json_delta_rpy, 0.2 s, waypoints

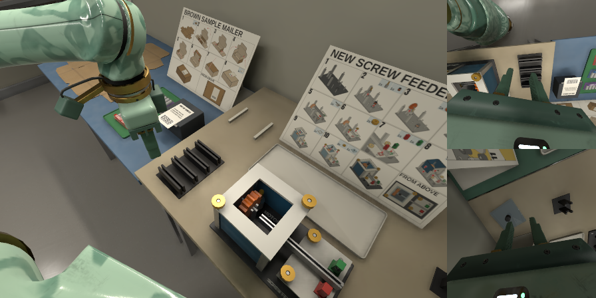R 491 -465 995, -1 0 -100, -88 48 1, 34. L 335 271 1065, -1 -1 -100, 65 76 -1, 35. Base. Camera 133 31 1382, 59 26 -76, 39 -92 0

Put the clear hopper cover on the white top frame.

{"right": {"position": {"x": 30.2, "y": -1.3, "z": -25.5}, "rotation": {"roll": -0.1, "pitch": -0.7, "yaw": -22.0}}, "left": {"position": {"x": 8.0, "y": 60.8, "z": -2.4}, "rotation": {"roll": 0.5, "pitch": -0.3, "yaw": -0.3}}}
